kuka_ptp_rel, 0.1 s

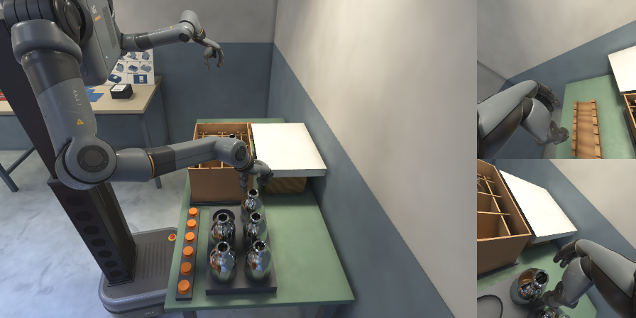R joints 6 44 -38 97 26 -40 22, 527 -237 226, -1 0 -100, 93 35 -1, 62, tips 17 8 123, 27 86 125, 6 86 124, -13 40 67. L joints -11 50 0 128 23 -80 50, 479 395 447, 0 -1 -100, -91 -41 0, 44, tips 17 -16 124, 26 -77 124, 6 -77 125, -13 -40 66. Torso joints 912. Base. Camera 333 -850 832, 17 77 -61, 98 -21 1

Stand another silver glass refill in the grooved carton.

R: PTP_REL {A1 -0.04, A2 0.02, A3 0.02, A4 0.05, A5 -0.03, A6 0.00, A7 0.02}
R: GRIP(61.6)
L: PTP_REL {A1 -0.06, A2 0.01, A3 -0.04, A4 0.15, A5 -0.37, A6 -0.16, A7 0.26}
L: GRIP(44.7)
